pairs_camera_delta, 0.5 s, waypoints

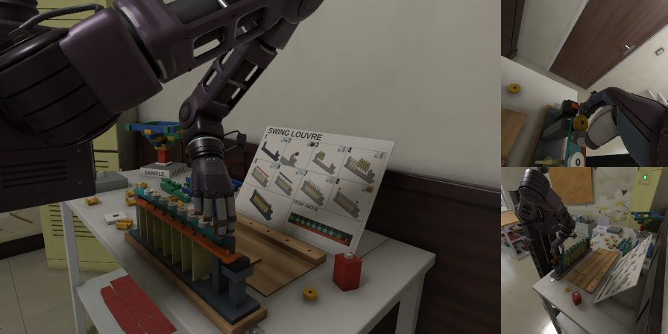R -50 100 506, -2 97 23, 34 22 -91, 29, tips 12 18 104, 20 60 105, 5 61 105, -8 34 55, -18 33 49. Base. Camera 1143, 2 -97 -23

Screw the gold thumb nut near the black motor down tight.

position x=+0 y=-1 z=+0 rotation rx=+0.0 ry=+2.3 rz=+0.7 grip=-10 thumb thumb_x=+0 thumb_y=+5 thumb_z=+0 index index_x=+0 index_y=-5 index_z=+0 middle middle_x=+0 middle_y=-6 middle_z=+0 ring ring_x=+0 ring_y=+0 ring_z=+0 little little_x=+0 little_y=+0 little_z=+1 | base forward=+0 left=+0 turn_left=+0.0
